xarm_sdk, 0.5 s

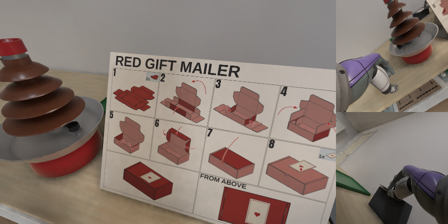R 743 -107 840, 66 56 -49, 38 32 87, 0, tips 15 42 124, 21 55 125, 4 55 126, -13 53 121. L 339 498 873, 9 -2 -100, -98 18 -9, 31, tips 15 -24 124, 21 -70 125, 4 -70 125, -13 -71 122. Base. Camera 230 12 1104, 80 11 -60, 13 -99 0
right.set_servo_cartesian([743.1, -107.1, 839.7, 119.6, -0.1, 130.2])
right.set_gripper_position(0)
right.move_thumb(15.2, 41.7, 123.7)
right.move_index(21.1, 55.4, 124.7)
right.move_middle(3.7, 54.6, 125.8)
right.move_ring(-12.8, 53.2, 121.4)
left.set_servo_cartesian([338.7, 497.9, 872.8, -175.0, -0.1, -100.3])
left.set_gripper_position(276)
left.move_thumb(14.9, -23.6, 124.5)
left.move_index(20.7, -69.6, 125.0)
left.move_middle(4.1, -69.9, 125.3)
left.move_ring(-12.6, -70.9, 121.8)
base.move(0.0, 0.0, 0.0)

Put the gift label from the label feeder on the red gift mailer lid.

right.set_servo_cartesian([738.1, -107.4, 865.0, 119.9, -0.2, 130.1])
right.set_gripper_position(3)
right.move_thumb(16.3, 49.8, 121.0)
right.move_index(20.7, 49.9, 122.7)
right.move_middle(4.0, 50.3, 124.3)
right.move_ring(-12.0, 51.8, 121.3)
left.set_servo_cartesian([339.0, 498.0, 872.7, -175.0, -0.1, -100.3])
left.set_gripper_position(270)
left.move_thumb(14.9, -23.7, 124.5)
left.move_index(20.7, -69.2, 125.5)
base.move(0.0, 0.1, 0.0)
